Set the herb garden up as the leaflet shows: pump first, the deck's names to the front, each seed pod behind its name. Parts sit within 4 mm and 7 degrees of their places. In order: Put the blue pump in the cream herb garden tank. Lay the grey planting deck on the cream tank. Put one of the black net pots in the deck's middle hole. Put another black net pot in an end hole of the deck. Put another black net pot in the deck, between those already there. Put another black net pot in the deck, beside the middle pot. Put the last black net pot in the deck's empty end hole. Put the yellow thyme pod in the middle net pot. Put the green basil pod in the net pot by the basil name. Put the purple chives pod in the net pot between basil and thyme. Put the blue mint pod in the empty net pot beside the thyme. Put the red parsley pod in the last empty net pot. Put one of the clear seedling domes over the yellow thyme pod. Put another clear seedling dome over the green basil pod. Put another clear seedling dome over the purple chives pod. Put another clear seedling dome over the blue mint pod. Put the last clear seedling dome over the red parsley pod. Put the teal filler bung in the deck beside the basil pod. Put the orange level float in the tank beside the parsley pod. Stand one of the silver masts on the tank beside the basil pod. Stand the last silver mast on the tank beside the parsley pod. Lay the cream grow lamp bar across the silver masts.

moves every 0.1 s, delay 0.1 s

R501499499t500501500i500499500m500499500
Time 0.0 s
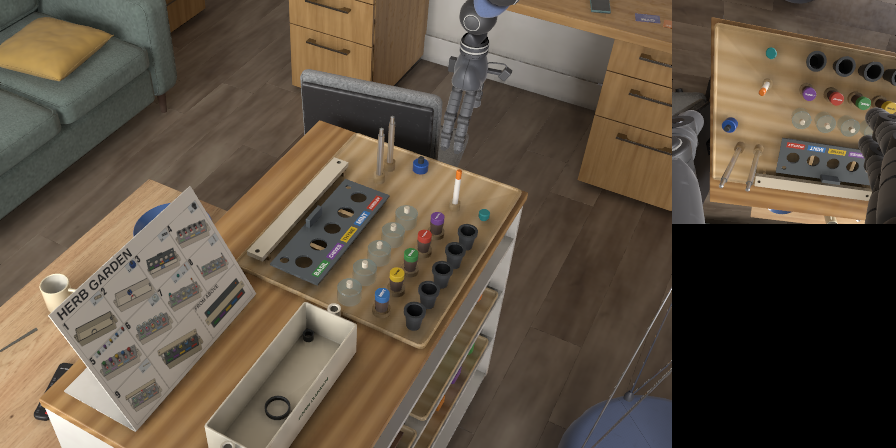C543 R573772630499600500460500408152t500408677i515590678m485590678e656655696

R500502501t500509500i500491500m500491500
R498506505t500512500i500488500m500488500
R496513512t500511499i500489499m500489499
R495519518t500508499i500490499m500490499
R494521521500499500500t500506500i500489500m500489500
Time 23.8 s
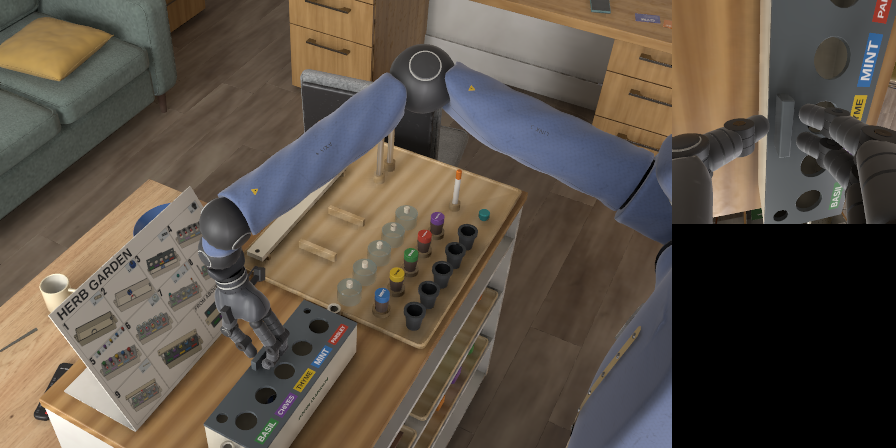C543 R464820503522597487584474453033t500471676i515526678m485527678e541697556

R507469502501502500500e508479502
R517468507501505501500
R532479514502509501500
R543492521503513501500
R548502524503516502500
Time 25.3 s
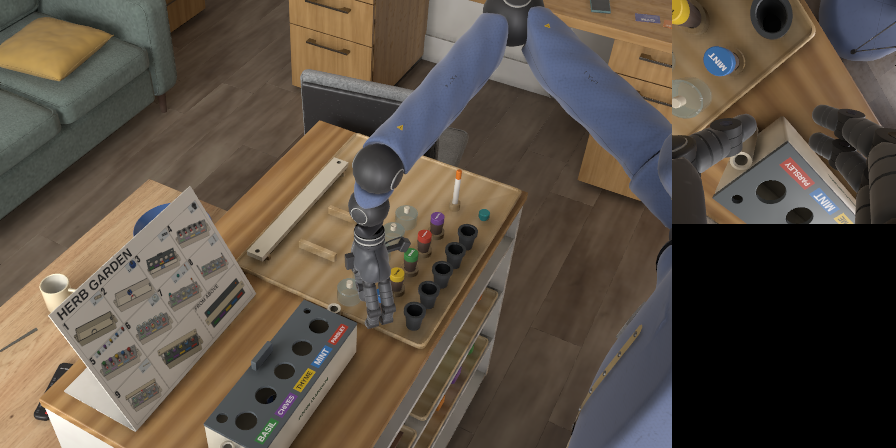C543 R521819533503600495528494404053t500461676i515537678m485537678e587694608

R546513522504515501500
R543513520504513501500
R534512515503509501500
R522511509501504500500
R511508504
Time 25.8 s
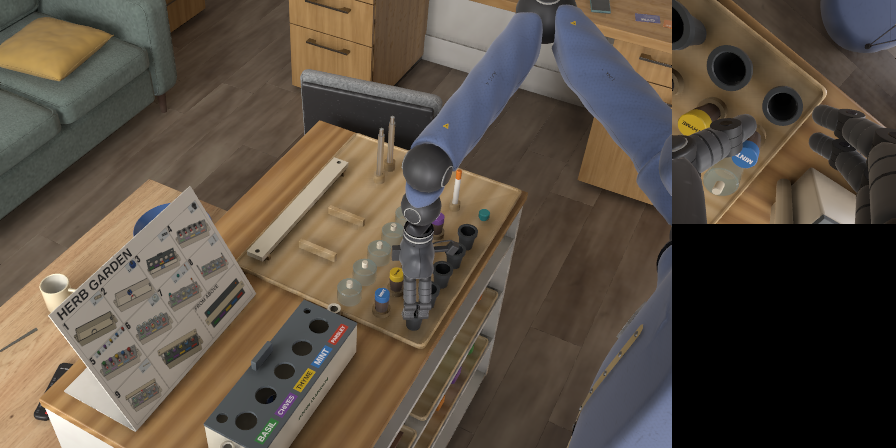C543 R542826544499600500506500400053t500461676i515537678m485537678e606699620

hold
hold
hold
R500505498
R499511498t500503500i500496500m500496500
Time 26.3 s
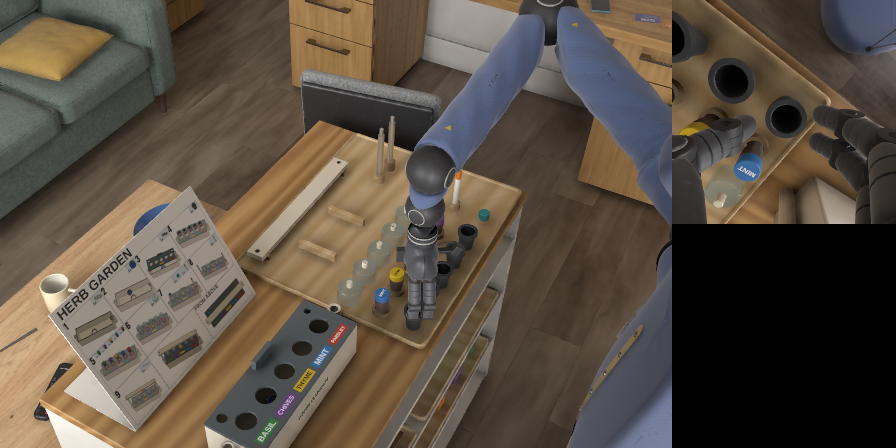C543 R544828545500600500505500400053t500461676i515537678m485537678e608701621

R499514498t500504500i500495500m500495500e496508500
R499512499m500495500
R501507499t500504500i500496500m500495500
Rt500504500i500496500m500495500
Ri500496500m500495500
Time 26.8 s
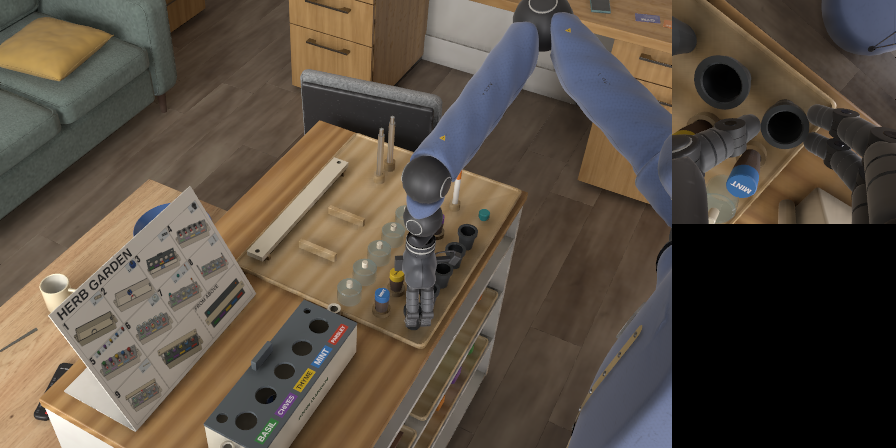C543 R544834545500600500505500400042t500466676i515531678m485531678e605705621

Rt500499500i500500501m500499500
R500497498t500503499i500498499m500498499
R500492498t500508498i500495498m500495498
R499483498t500510498i500493498m500493498
R496469496
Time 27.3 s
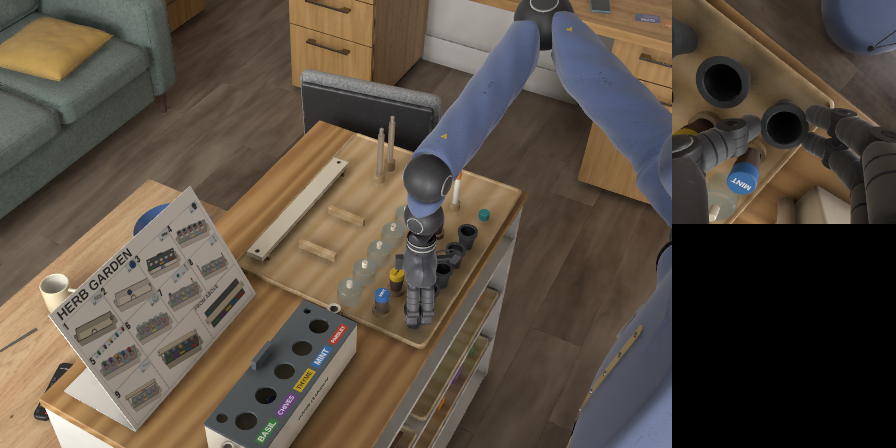C543 R544832544500600500506500400040t500467676i515530678m485529678e606704621

R491458493t500509498i500493499e502474494
R481454485m500493499e491470488
R471459479500499500500e479475482
R461469473e467472473
R457480469500499499500e459468465
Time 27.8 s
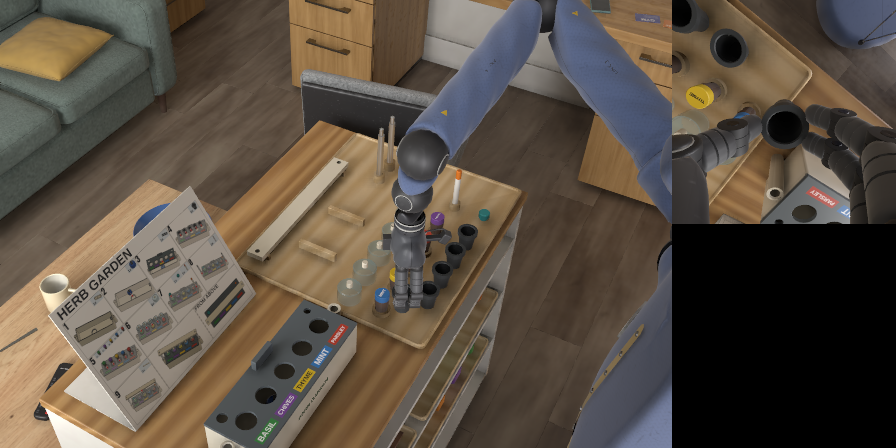C543 R534812538499600500506500400039t500467676i515529678m485529678e602691616

R455487468e457478465
R454491467500499500500e458492469
R454493467500499501500e460499470
R455493468500499501500e462499469
R454493467500499501500
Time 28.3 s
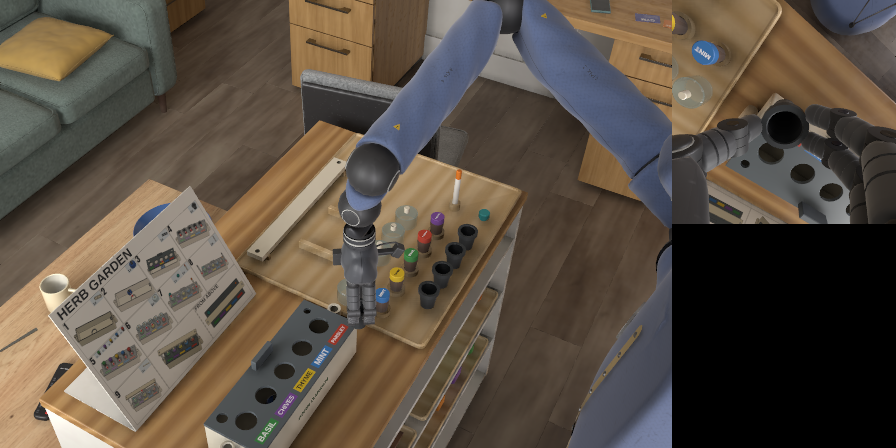C543 R512807522501600500508500400039t500467676i515529678m485529678e580681597

R453493466
R454495466500499501500
R455497467e466504464
R458502469500499501500e468505464
R462506473
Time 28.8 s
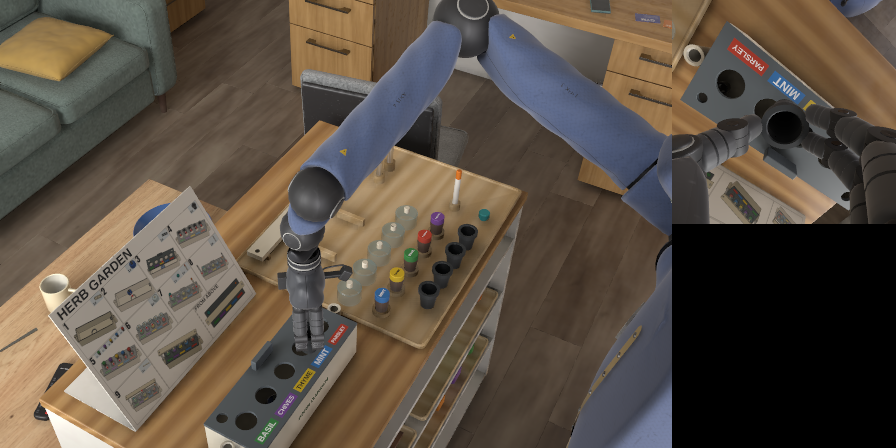C543 R488804505501600500509500400039t500467676i515529678m485529678e560681577

R474510482
R487511490
R497507497
R500502499
R501499499
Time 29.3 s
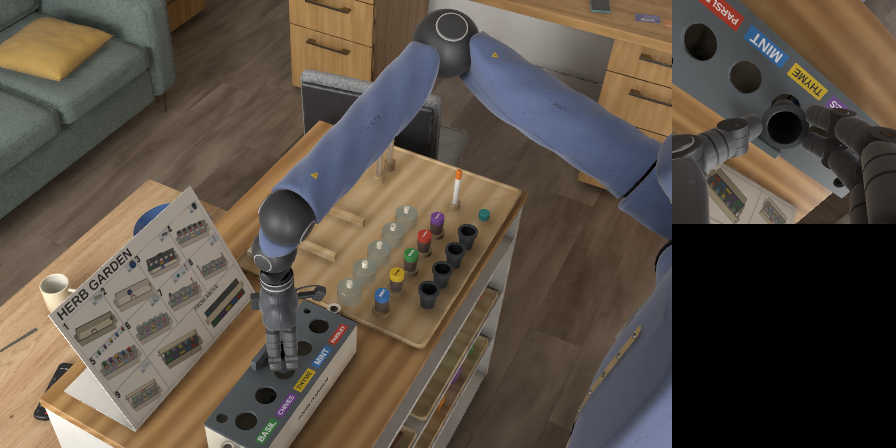C543 R476809497500600500510500400039t500467676i515529678m485529678e551685567

hold
R500500498
R500505498
R501512498
R501520498
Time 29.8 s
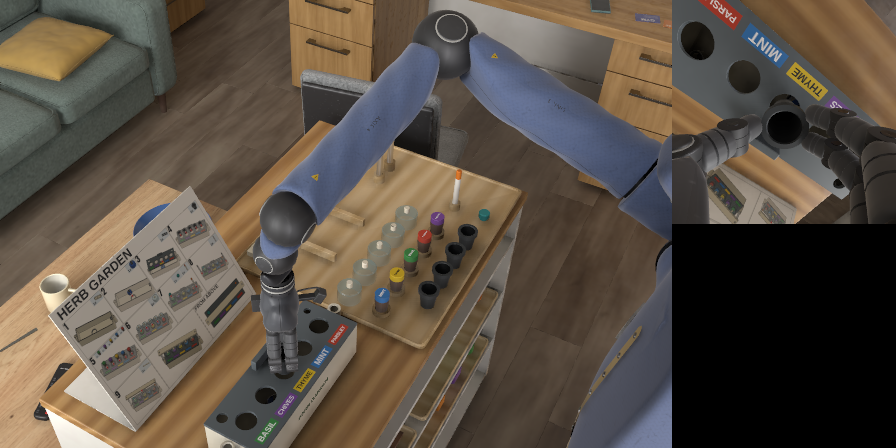C543 R476811496500600500510500400039t500467676i515529678m485529678e550686567

R501524498t500507499i500495499m500494499
R500519498t500502500i500498500m500498500
R500512499t500499500i500501500m500501500e496507498
Rt500498500i500502500m500502500e498502498
R501501498t500497500i500503500m500503500
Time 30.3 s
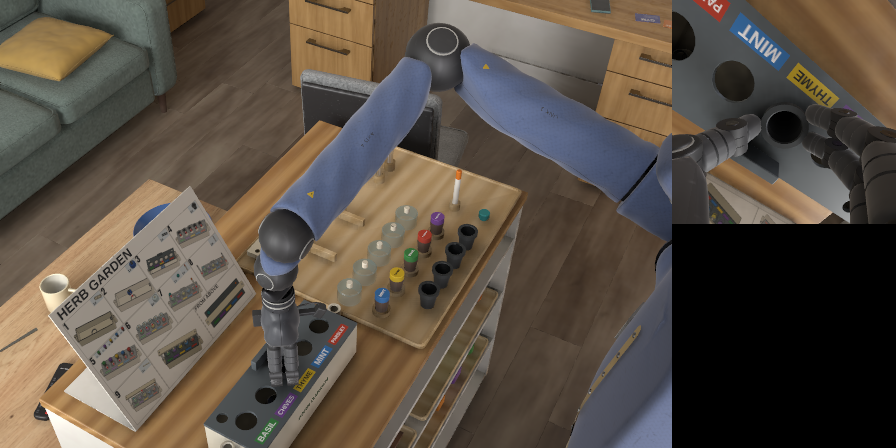C543 R476821496500600500510500400042t500466677i515531678m485530679e548692567

Rt500497500i500504500m500504500
Ri500504500m500505500
Rt500499500
hold
R501495499t500499500i500502500m500503500
R501489499
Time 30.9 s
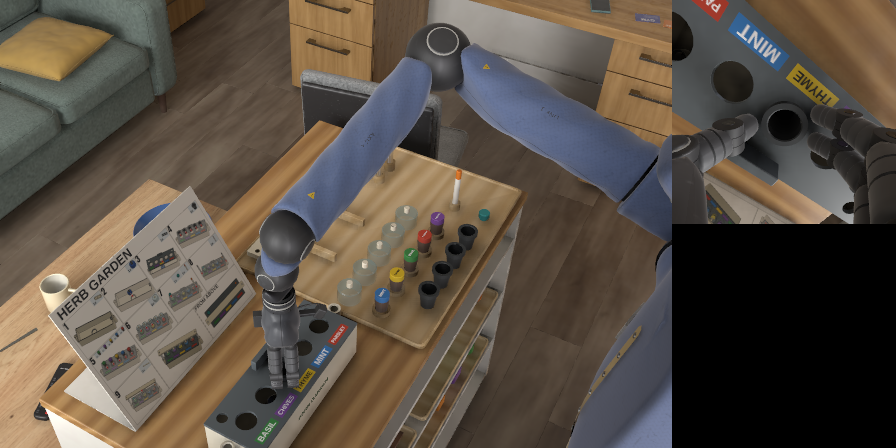C543 R476821496500600500510500400050t500463677i515535678m485536678e548692567

R507484504m500501500
R520483514
R531486524
R538493530e529495535
R542500532500501500500e531498536
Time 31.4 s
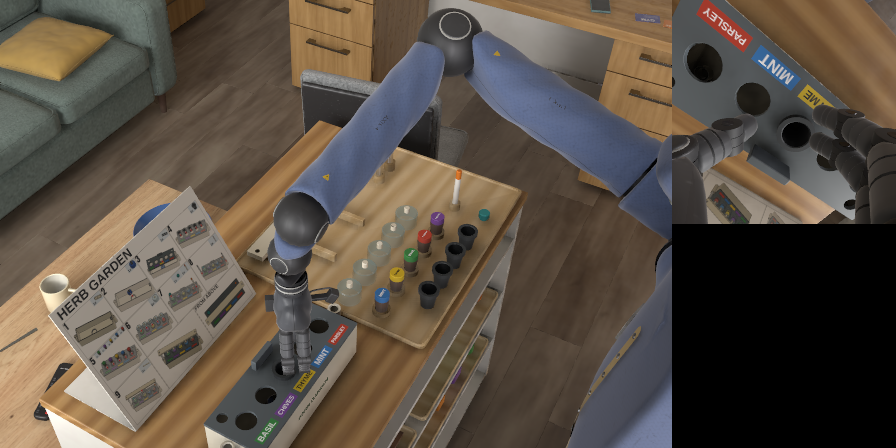C543 R483814502499600500510500400052t500462677i515537678m485537678e555688575

R542503533e533499536
R542503532500501499500e533501534
R542503532e535502533
R542504532e537503533
R542504532500501499500e538504532
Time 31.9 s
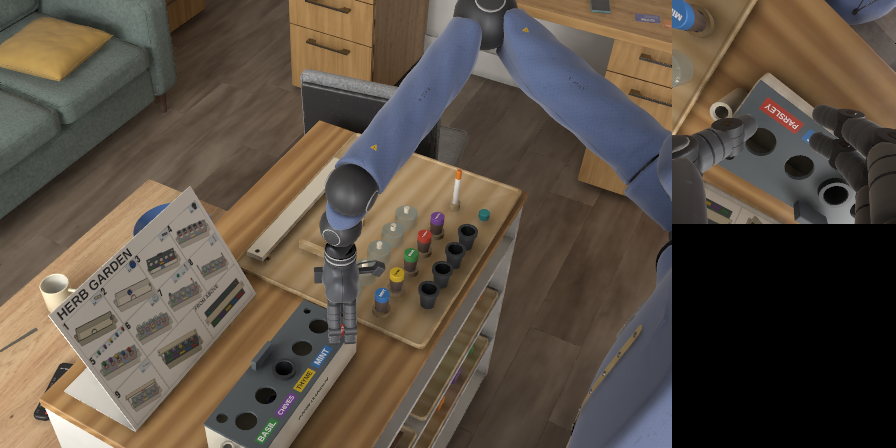C543 R505816520499600500508500400053t500462677i515537678m485537678e573686594

R543504533e540504531
R542504532e541505529
R541504532501501499500e542506528
R542504533e546505528
R542505533e548507527
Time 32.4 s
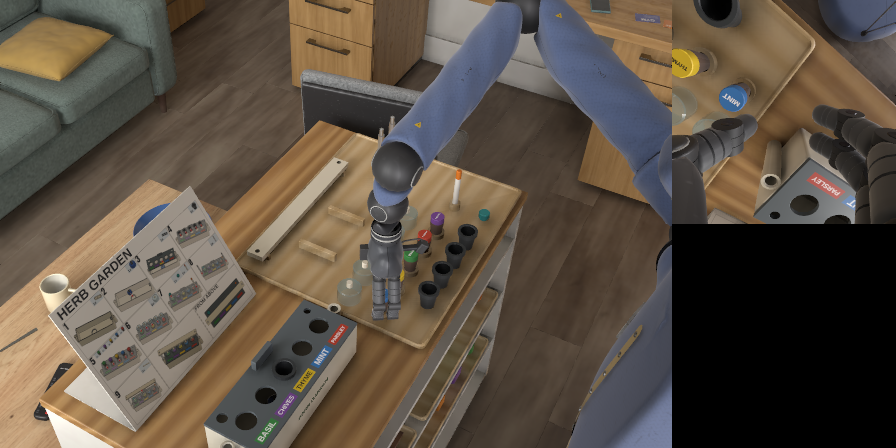C543 R527818539499600500507500400053t500462677i515537678m485537678e595688611

R542506532500501499500e549509525
R540508530e548512523
R536512528e544514520
R528513521e532514514
R516513512e518511509
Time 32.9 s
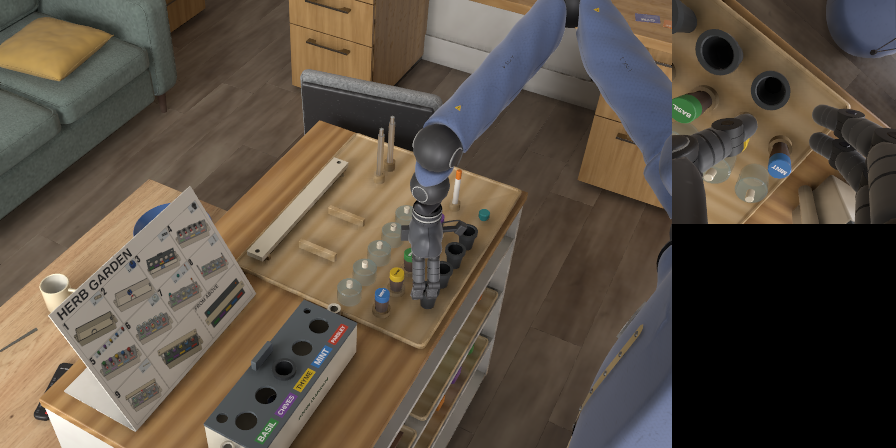C543 R548823556500600499506499400053t500462677i515537678m485537678e620693624

R507509504
hold
hold
hold
R501506499
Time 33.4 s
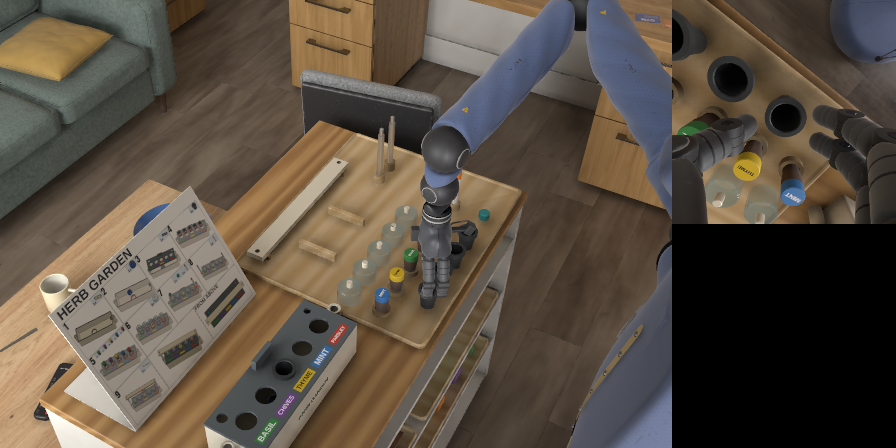C543 R552827560500600500506500400053t500462677i515537678m485537678e624695626

R501512499t500504500i500495500m500495500
R500514499t500505500i500494500m500494500
R500511498t500505500i500494500m500494500
R500507498t500505500i500494500m500494500
Rt500501500i500494500m500494500
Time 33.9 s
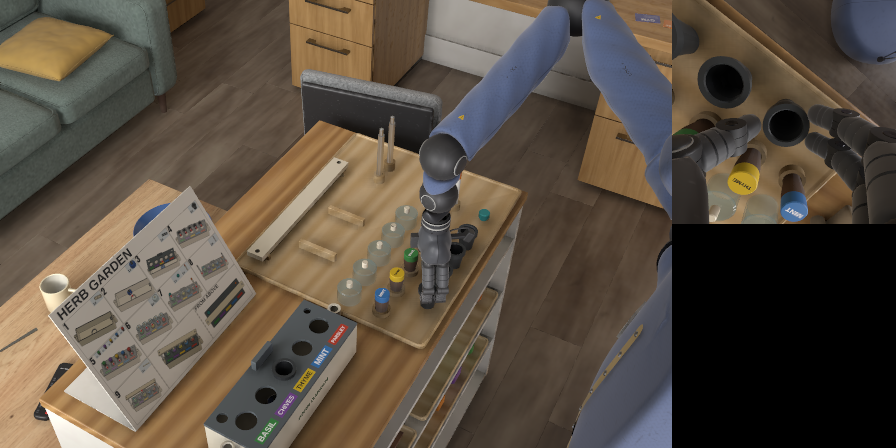C543 R553833560500600500506500400043t500466677i515532678m485532678e622699626

Rt500502499i500498499m500498499
Rt500506498i500496498m500496498
Rt500511497i500495498m500494498
Rt500511497i500493498m500493498
R500498499
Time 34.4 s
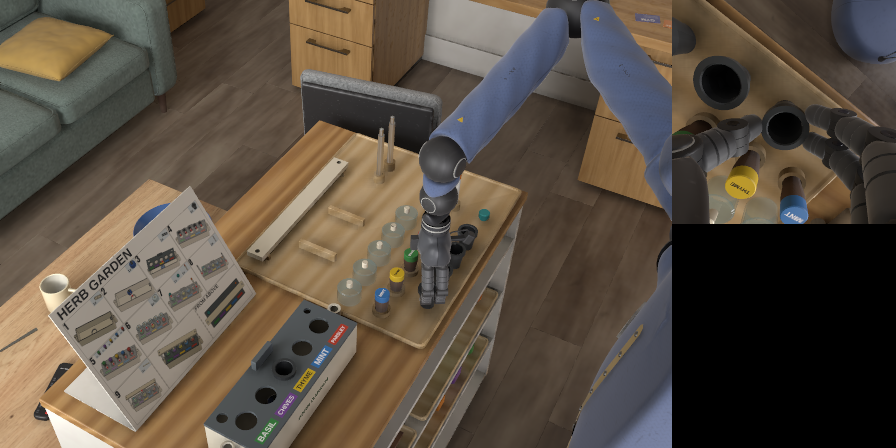C543 R552834560500600500506500400039t500468676i515529678m485530678e622700626

hold
hold
Rt500509498
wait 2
R500492499
R499482498
R497468495e507481497
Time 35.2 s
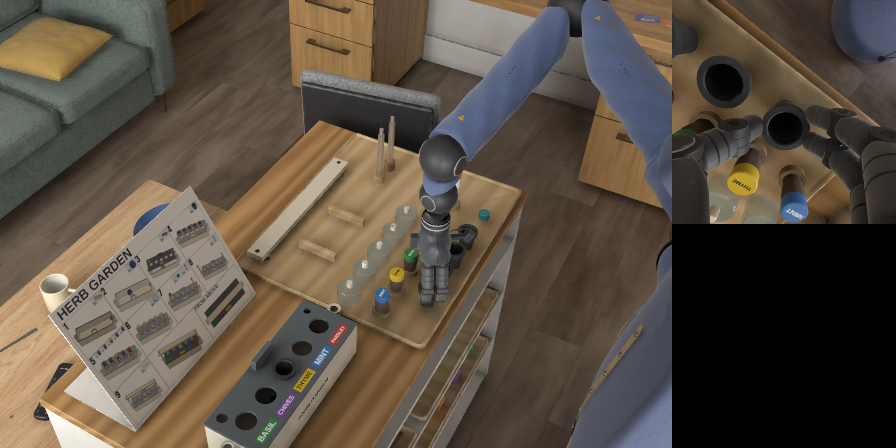C543 R552832560500600500506500400039t500468676i515529678m485530678e623699626

R492458490e503473494
R483455482e490472489
R474460474e476474484
R466472467e462482480
R462482463500499500500e456488478
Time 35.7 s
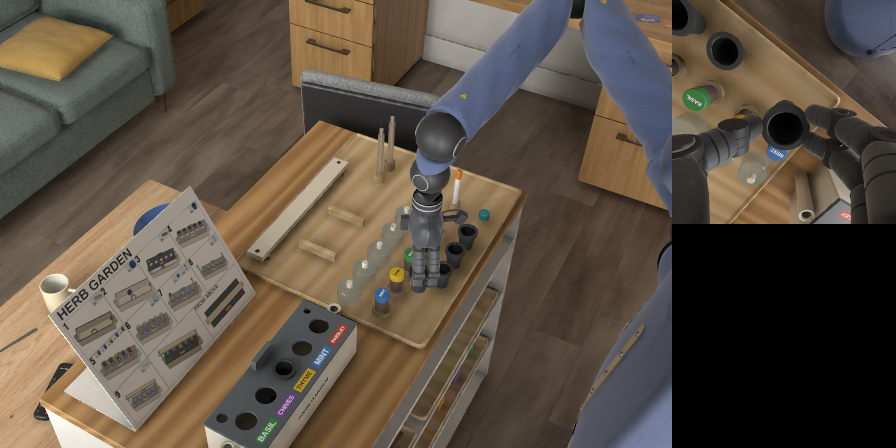C543 R544812552500600500506500400039t500468676i515529678m485530678e619686621

R460490461e453491476
R461494460
R461495459
R460495459e454499471
R460495460500499501500e457498470
